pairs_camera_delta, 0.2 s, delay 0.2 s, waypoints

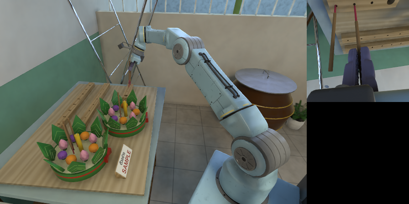R -129 -191 968, -46 80 40, 14 51 -85, 5. Base. Camera 547, 1 -83 -56

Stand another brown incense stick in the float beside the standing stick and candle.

position x=-1 y=-21 z=-51 rotation rx=+4.1 ry=-9.8 rz=-10.3 grip=-4 | base forward=+0 left=+0 turn_left=+0.0
